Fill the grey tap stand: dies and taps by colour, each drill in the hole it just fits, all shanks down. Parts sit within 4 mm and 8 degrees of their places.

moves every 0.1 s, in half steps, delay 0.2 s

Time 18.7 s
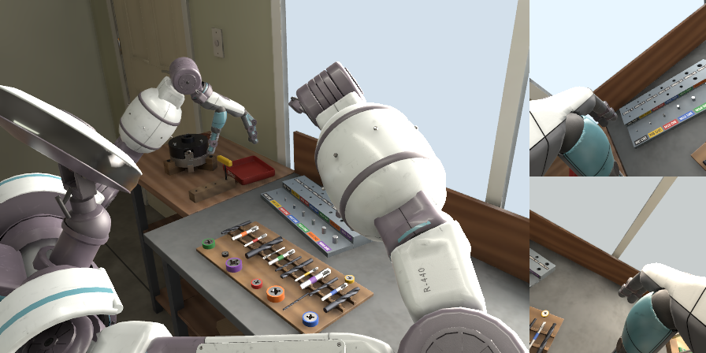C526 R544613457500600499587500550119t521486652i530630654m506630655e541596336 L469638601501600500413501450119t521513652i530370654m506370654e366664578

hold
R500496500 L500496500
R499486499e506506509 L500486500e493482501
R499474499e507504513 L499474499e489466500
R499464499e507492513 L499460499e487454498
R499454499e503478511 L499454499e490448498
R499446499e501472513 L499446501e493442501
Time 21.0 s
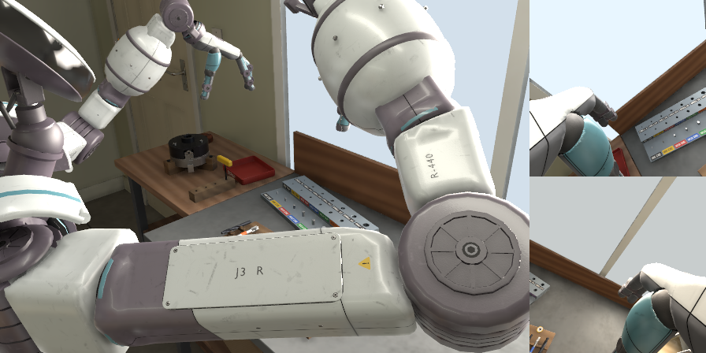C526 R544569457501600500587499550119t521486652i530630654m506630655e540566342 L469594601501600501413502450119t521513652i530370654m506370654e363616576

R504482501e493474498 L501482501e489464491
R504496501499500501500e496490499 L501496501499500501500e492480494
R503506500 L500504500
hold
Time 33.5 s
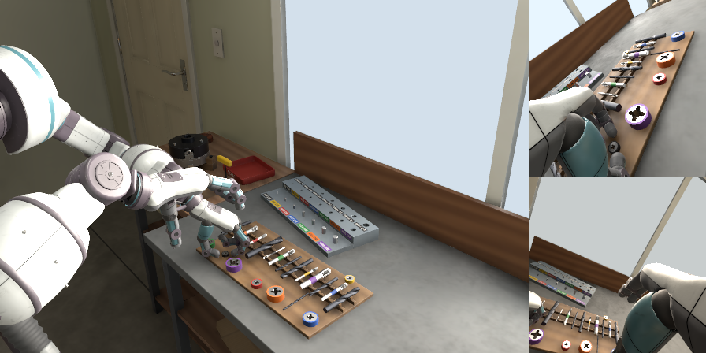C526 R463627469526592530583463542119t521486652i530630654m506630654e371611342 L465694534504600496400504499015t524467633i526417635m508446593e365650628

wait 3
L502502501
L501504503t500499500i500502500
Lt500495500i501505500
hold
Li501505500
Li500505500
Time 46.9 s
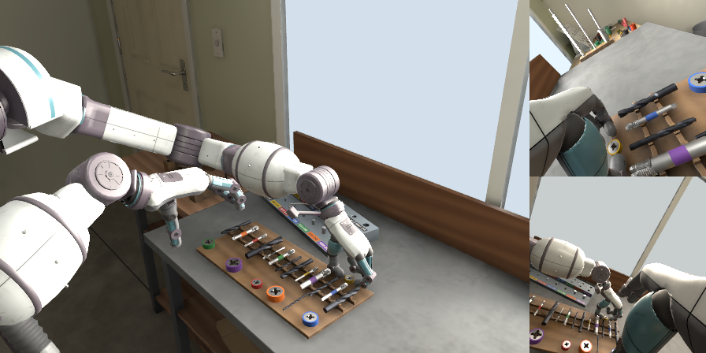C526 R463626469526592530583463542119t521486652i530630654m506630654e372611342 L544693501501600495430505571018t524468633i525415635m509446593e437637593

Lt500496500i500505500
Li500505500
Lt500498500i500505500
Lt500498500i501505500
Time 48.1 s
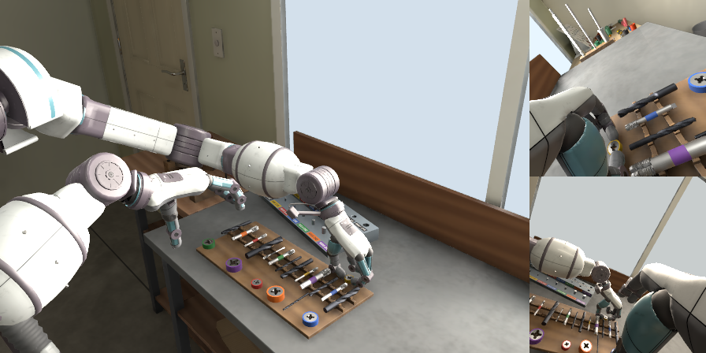C526 R463626469526592530583463542119t521486652i530630654m506630654e372612342 L544693501501600495430505571007t524463633i527425635m509447589e437637593

Li500505498m500500496
hold
L501500498m500500496
L503498499
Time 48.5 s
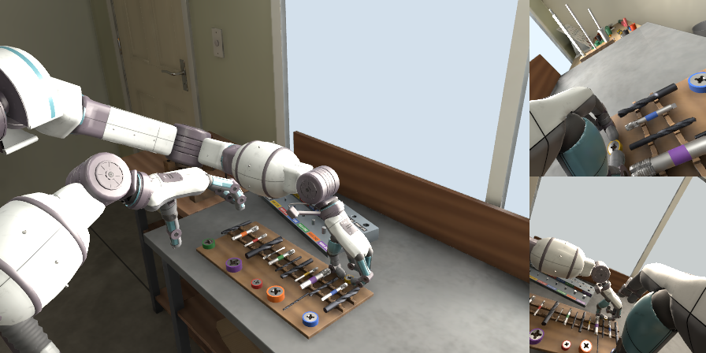C526 R463626469527592530583463542119t521486652i530630654m506630654e372611342 L544693501502600495430505571007t524463633i527425635m509446584e437637593

L502494501m500500497
L500492500m500499498
L500488500
L500478500
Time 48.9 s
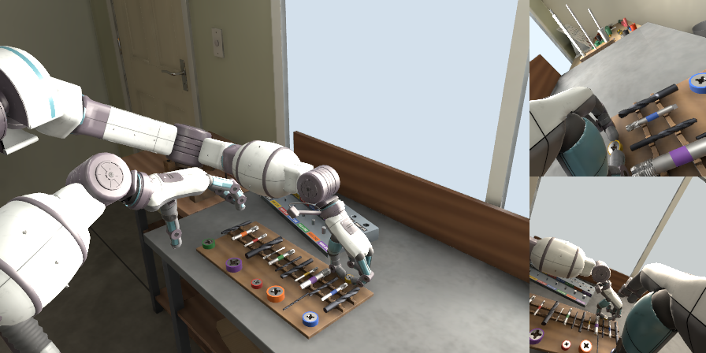C526 R463626469526592530583463542119t521486652i530630654m506630654e372611342 L544692501501600495430505571007t524463633i527425636m509446580e437636594

L499466506502500501500m500499499
L491462522507504504500
L485466544516508508500
L475472573529514514500
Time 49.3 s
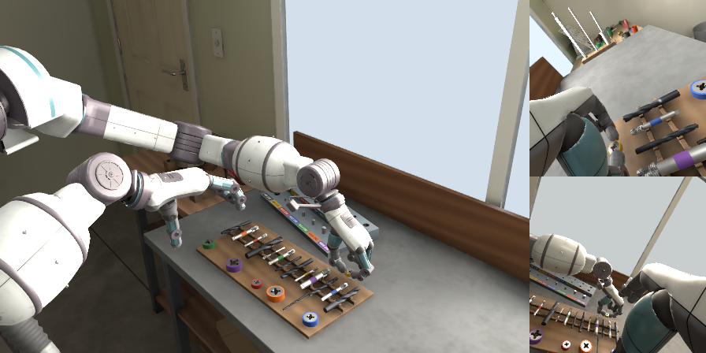C526 R463626469526592530583463542119t521486652i530630654m506630654e372611342 L544687503501600497430503572008t524463633i527425636m509445579e438634595

L469478594539520520500e516444521
L464488609542524523500
L462492617539524526500
L458498624530524524500
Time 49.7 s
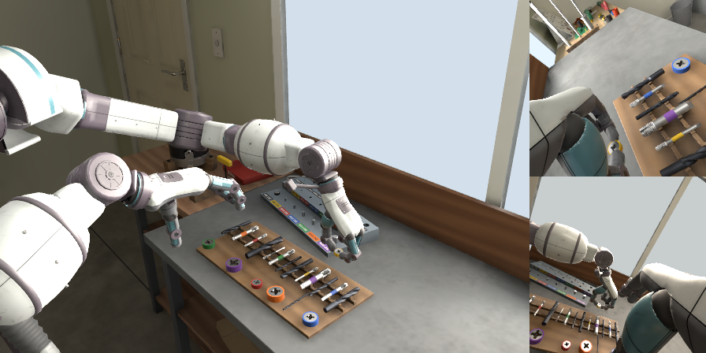C526 R463626469527592530583463542119t521486652i530630654m506630654e371611343 L536682524489596524443474578008t524463633i527425636m509444579e440624600

L457500626522526522500
L457498628511526519500
L457498628501524516500
L457498633490524511500
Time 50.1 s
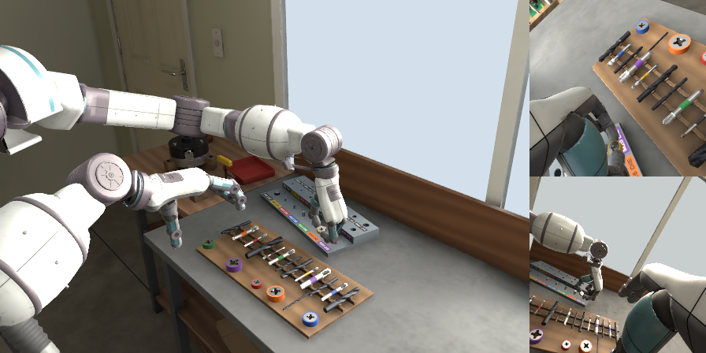C526 R463626469526592530583463542119t521486652i530630654m506630654e371611343 L528682547483591538459458581008t524463633i527425636m509444579e436617609

L454498633481524506500
L453498635472524502500
L454500633468524497500e430418577
L457502628462522495500e437416565
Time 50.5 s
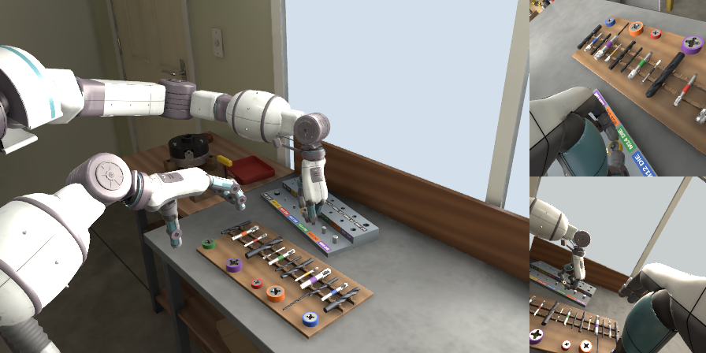C526 R463626469526592530583463542119t521486652i530630654m506630654e371611342 L518681576486595529478469592008t524463633i527425636m509444579e424606625

L460506616462520492500e446422549
L467512598464518491500e467444531
L476516580470514492500
L485518557479510494500
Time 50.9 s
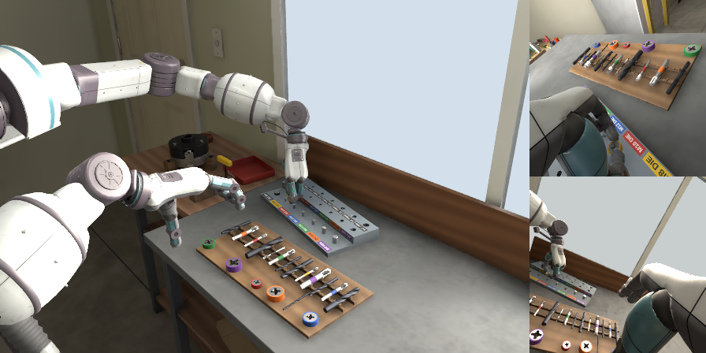C526 R463626469527592530583463542119t521486652i530630654m506630654e371611343 L511683595494600508489491599008t524463633i527425636m509444579e413590636

L488518538485506495500
L492516521
L496512509
L499506502
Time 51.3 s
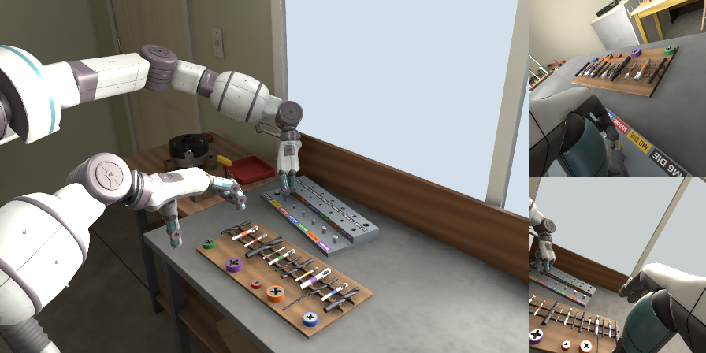C526 R463626469526592530583463542119t521486652i530630654m506630654e371611342 L509686603499600496494504600008t524463633i527425636m509444579e412588637

L500502500500500500500
hold
hold
hold
hold
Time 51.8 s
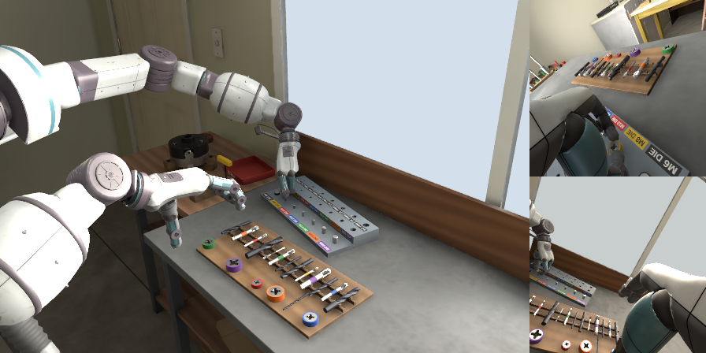C526 R463626469526592530583463542119t521486652i530630654m506630654e371611343 L509687604499600496494504600008t524463633i527425636m509444579e412589637

L500502500
L500504500
L501504498
L501504498
hold
L500504500
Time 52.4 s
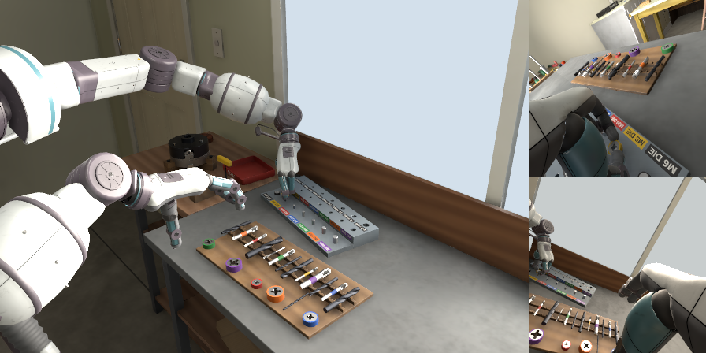C526 R463626469526592530583463542119t521486652i530630654m506630654e371611343 L509687603499600496494504600008t524463633i527425636m509444579e412590637

L500506500
L500508500
L500506500
L500504500
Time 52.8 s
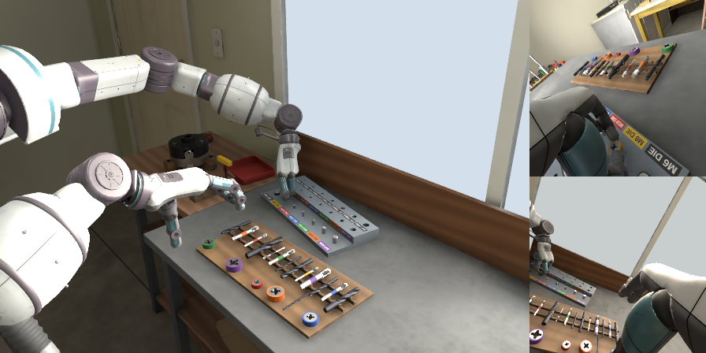C526 R463626469526592530583463542119t521486652i530630654m506630654e371611343 L509688603499600496494504600008t524463633i527425636m509444579e412590637

L500504500
hold
L500504500
L500504500
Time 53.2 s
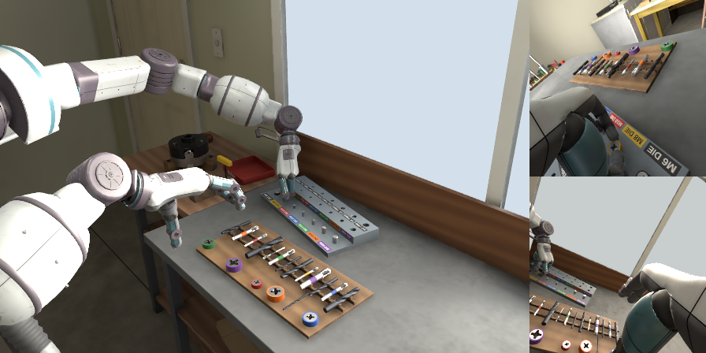C526 R463626469526592530583463542119t521486652i530630654m506630654e371611343 L509689603499600496494504600008t524463633i527425636m509444579e412591637

L500508500
L500510500
L500510500
L500508500
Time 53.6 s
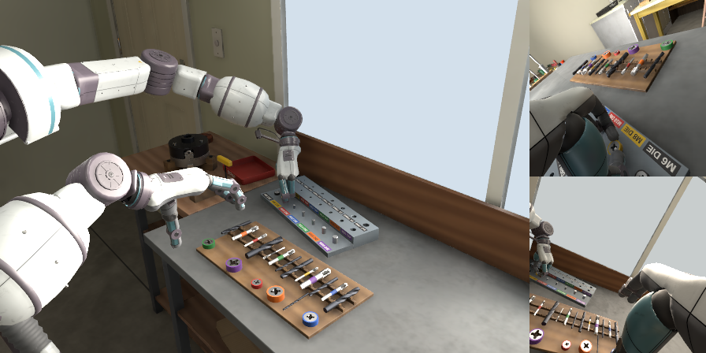C526 R463626469526592530583463542119t521486652i530630654m506630654e371611343 L509691603498600496494504600008t524463633i527425636m509444579e412592636

hold
hold
hold
Lt500498499i500502499
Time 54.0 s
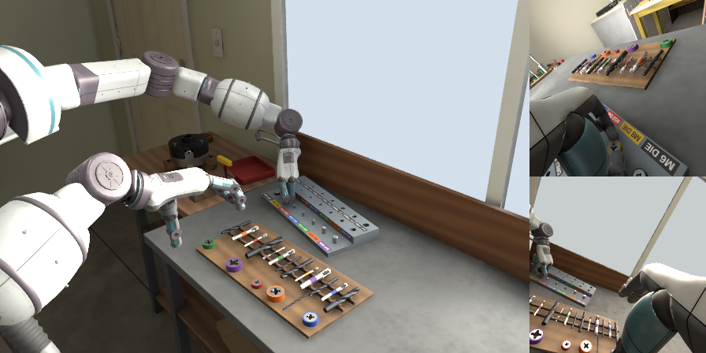C526 R463626469526592530583463542119t521486652i530630654m506630654e371611343 L509692603499600496494504600008t524463633i527425636m509444579e412593636

Lt500501500i500501500
Li500499500
Lt500501500
Lt500501500i500498500
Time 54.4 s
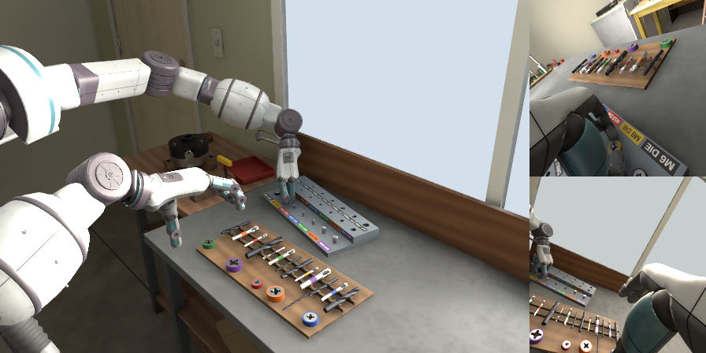C526 R463626469526592530583463542119t521486652i530630654m506630654e371611343 L509692603499600496494504600009t524464633i526425636m509444579e412593636

Lt500502500
Lt500506501i499494500m500500501
Lt500504500i499494499m500501506
Lt500501500m500500507
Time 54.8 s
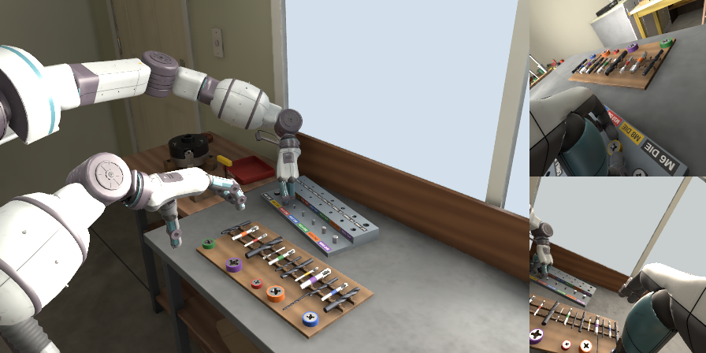C526 R463626469526592530583463542119t521486652i530630654m506630654e371611343 L509692603499600496494504600013t524467633i526422636m509444579e412593636

Lm500500507
L500488500t500498500m500500507
L499466497m500501506
L497450483506494505500t500499500m500501505
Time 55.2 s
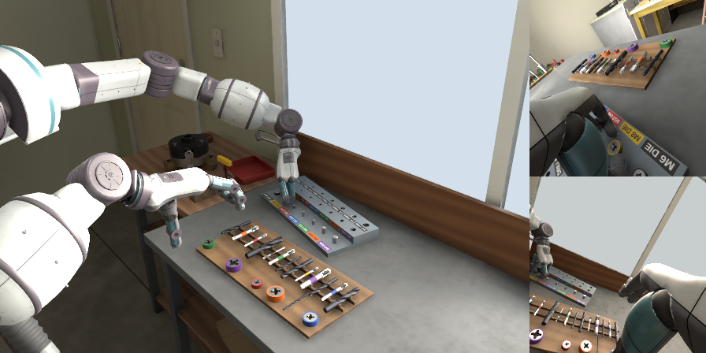C526 R463626469526592530583463542119t521486652i530630654m506630654e371611342 L509691603498600496494504600016t524468633i526417635m509445587e412592636

L494450459513486513500m500500503
L489460432522476518500t500503500i499496500
L486470411530468521500t500504500i499495500
L484478396534462521500
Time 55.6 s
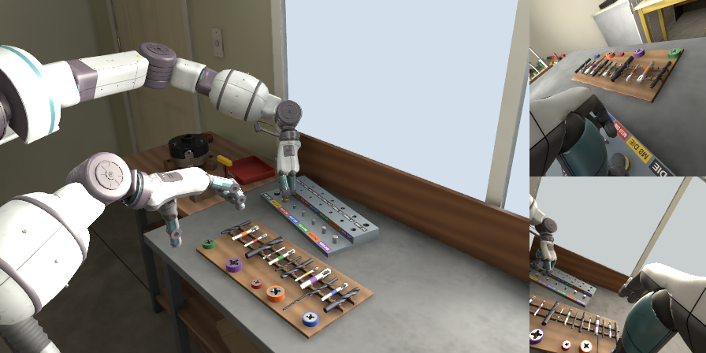C526 R463626469526592529583463542119t521486652i530630654m506630654e371611343 L507682596491599505485494599016t524467633i526417635m509446593e411585638

L484486385536458518500
L479492380534456512500
L475496374530454506500
L475494369528452498500
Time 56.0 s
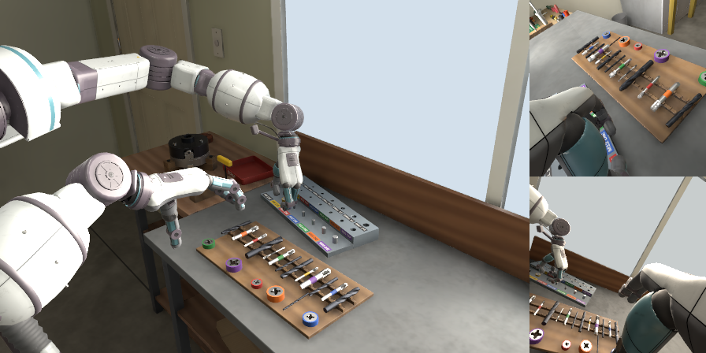C526 R463627469526592529583463542119t521486652i530630654m506630654e371611343 L503679574474594523461468586022t524471633i525412635m509446593e414590635

L473494366522452491500
L473494366514452485500e528546471
L471494369506452479500
L470494371499450475500
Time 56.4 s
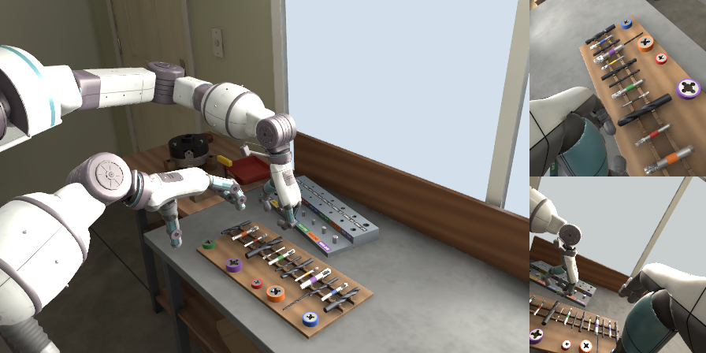C526 R463627469526592529583463542119t521486652i530630654m506630654e371611343 L497677544470591528431459559022t524471633i525412635m509446593e419601630

L467496372490450471500
L465500373483450467500
L467504383476452463500
L469510395470456465500
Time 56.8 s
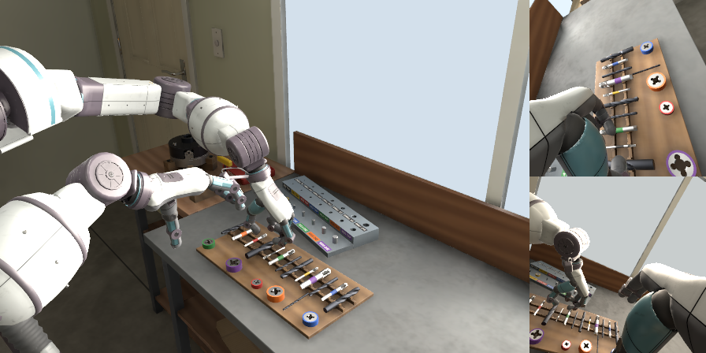C526 R463626469526592529583463542119t521486652i530630654m506630654e372611342 L491677521480597514410476536022t524471633i525412635m509446593e423612624

L476520419471464472500
L480530441475474479500
L489540468483484485500
L495542488490490493500
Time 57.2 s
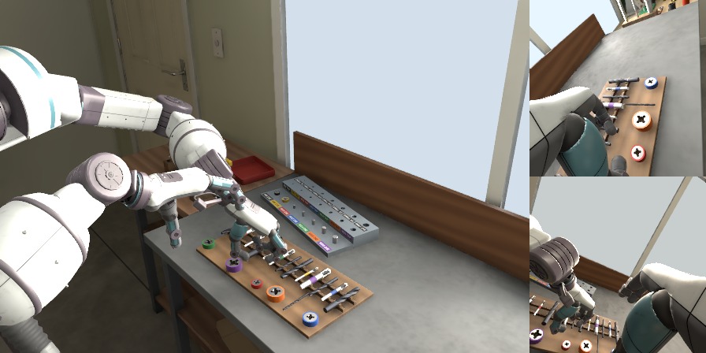C526 R463626469526592530583463542119t521486652i530630654m506630654e372611342 L487681501501600491401502512022t524471633i525412635m509446593e420626619

L501528498495496497500
hold
hold
hold
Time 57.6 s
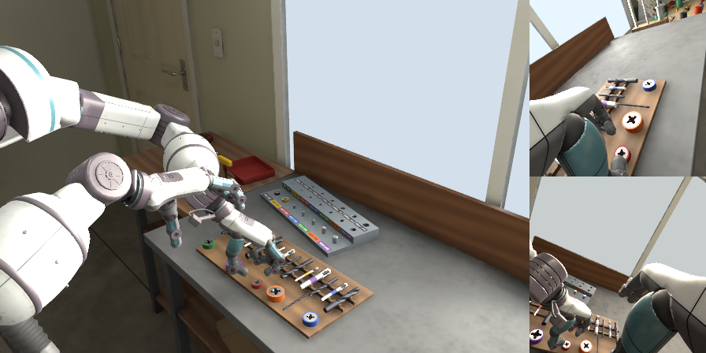C526 R463626469526592530583463542119t521486652i530630654m506630654e372611342 L487685500503599487401505509022t524471633i525412635m509446593e418630619

L500512500
L503524499
L504534497e499510493
L503532499501500498500
L502526501
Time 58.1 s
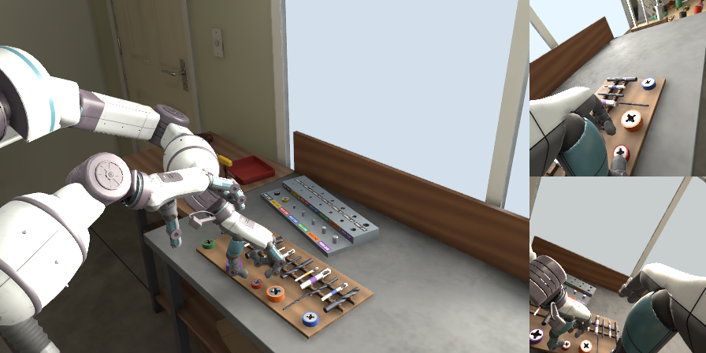C526 R463626469526592530583463542119t521486652i530630654m506630654e372611342 L487688500503599487401504509022t524471633i525412635m509446593e417632618

L500520500
L500510500
L500504500
Lt500498500i500502500
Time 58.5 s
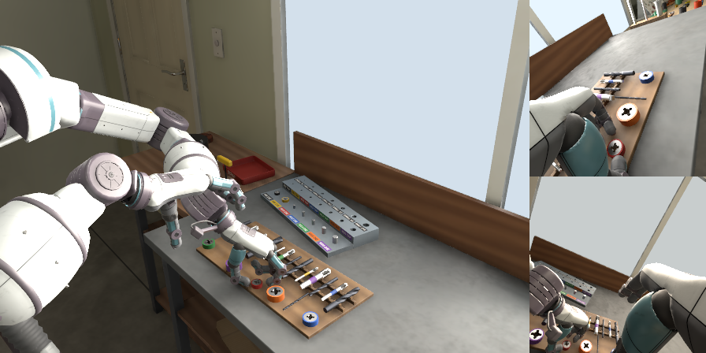C526 R463626469526592530583463542119t521486652i530630654m506630654e371611343 L487693500504599488401505509022t524471633i525412635m509446593e417633618

Lt500495500i501505500
hold
Lt500496500i500505500
Li500505500
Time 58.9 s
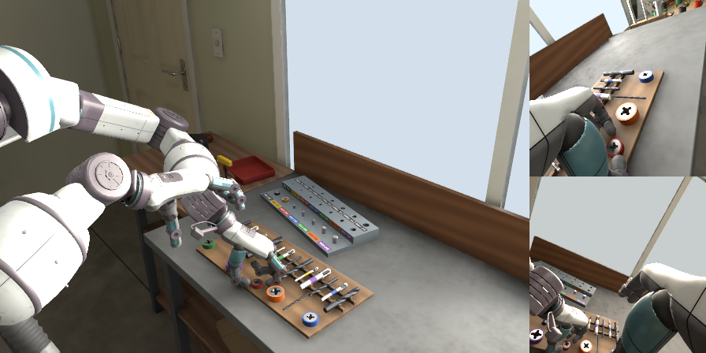C526 R463626469526592530583463542119t521486652i530630654m506630654e371611343 L487693500504599488401505509018t524469633i525415635m509446593e417633618

Li500505500
Lt500498500i501505500
Lt500497500i501505500
Lt500499499i500502499m500500499
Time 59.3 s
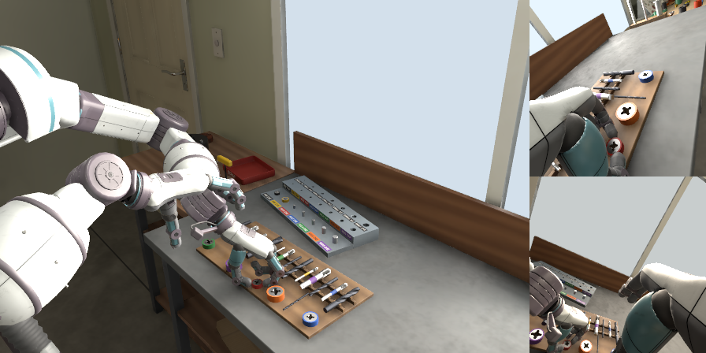C526 R463626469527592530583463542119t521486652i530630654m506630654e371611343 L487693500504599488401505509013t524466633i526421635m509446593e417633618

Lt501495498i501504498m500500496
Lt501493497i501506496
Lm500500496
Lt500492498i501508497m500500496
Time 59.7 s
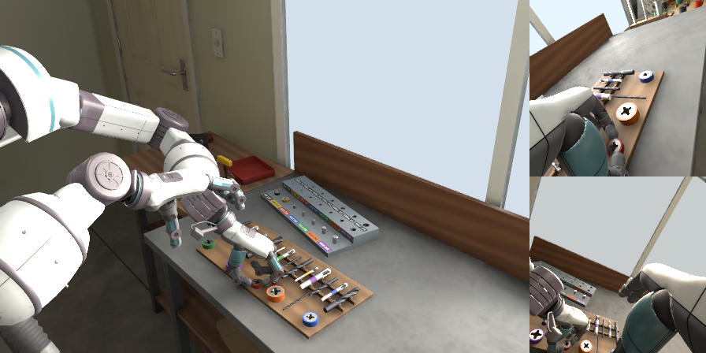C526 R463626469526592530583463542119t521486652i530630654m506630654e371611342 L487694500504599488401505509011t524465633i526422635m509445590e417633618

Lm500500496
Lm500500496
L500498500m500500496
L500484500
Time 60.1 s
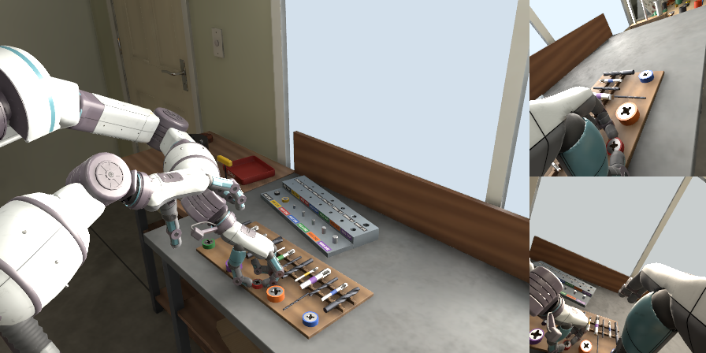C526 R463626469527592530583463542119t521486652i530630654m506630654e371611342 L487693500504599488401505509010t524464633i526422635m509445586e417633618

L503468504502502501500m500500496
L508456520503508504500
L515456541504518509500
L525466571507534517500m500499498
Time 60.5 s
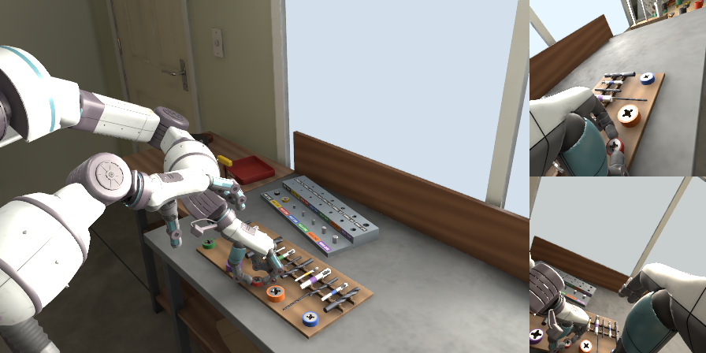C526 R463626469526592530583463542119t521486652i530630654m506630654e371611342 L488689501503599489401505510010t524464633i526422635m509445581e418629619

L532476592509548522500
L537482601505554522500
L537488601501552521500e491392540
L537490601497550519500
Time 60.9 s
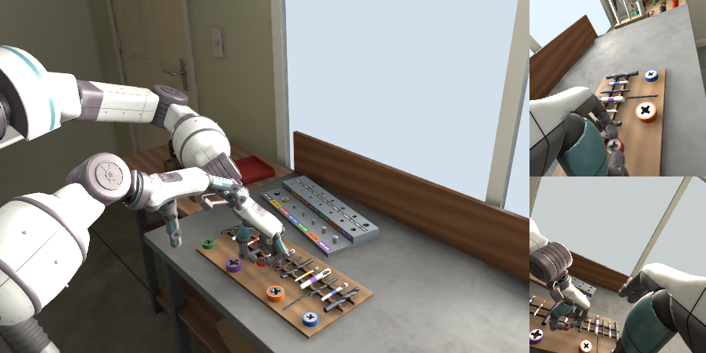C526 R463626469527592530583463542119t521486652i530630654m506630654e371611342 L492683516490599496407492535011t524464633i526422635m509444579e417608629

L538492604496548516500
L536496603494548513500
L537496605492546507500
L535496609489546504500
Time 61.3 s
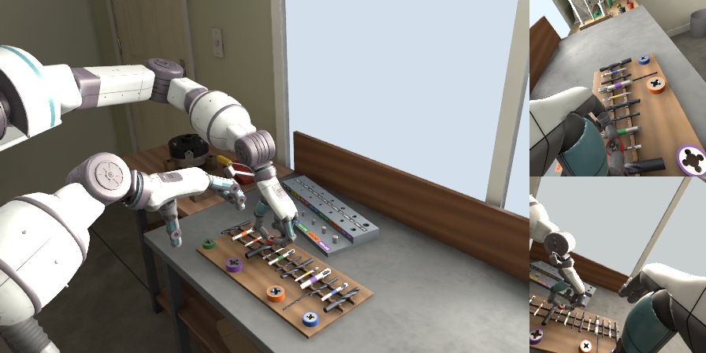C526 R463626469527592530583463542119t521486652i530630654m506630654e371611342 L499681536478598501426483565011t524464633i526422635m509444579e416595634

L534498615488548501500
L536500621487550496500
L538500622486550493500
L535504618486548488500
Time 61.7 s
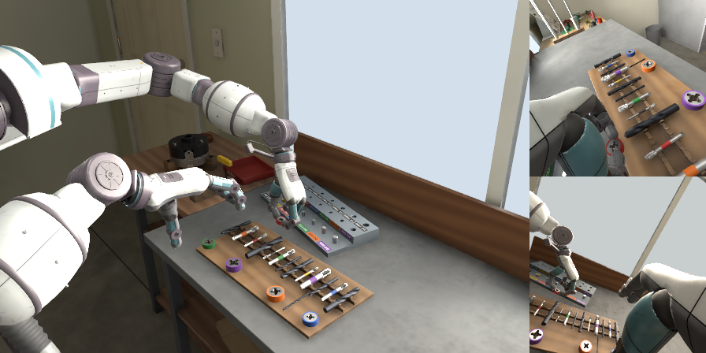C526 R463626469527592530583463542119t521486652i530630654m506630654e371611343 L507681562478598501456489589011t524464633i526422635m509444579e415593635

L528510605488542488500
L523514589490532488500
L518518567492524489500
L513518546496516491500e512518490
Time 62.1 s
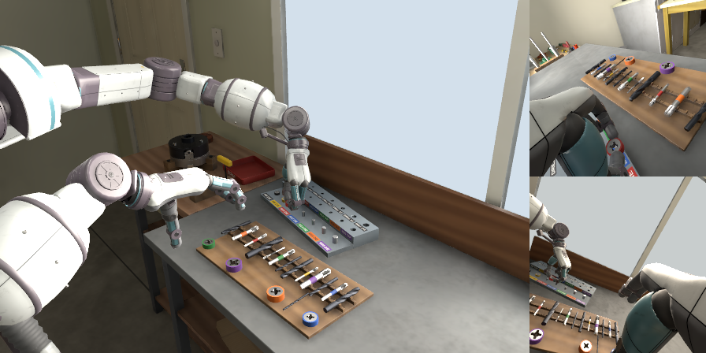C526 R463626469527592529583463542119t521486652i530630654m506630654e371611343 L513682582486599498481500598011t524464633i526422635m509444579e416599633

L506518528498510495500
L505514513501506498500
L500510504
hold
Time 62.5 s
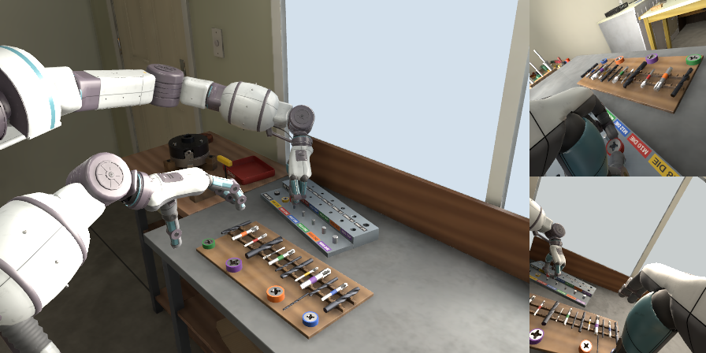C526 R463626469527592529583463542119t521486652i530630654m506630654e371611343 L515685591491599495491505599011t524464633i526422635m509444579e417602631

L500502500
hold
hold
hold
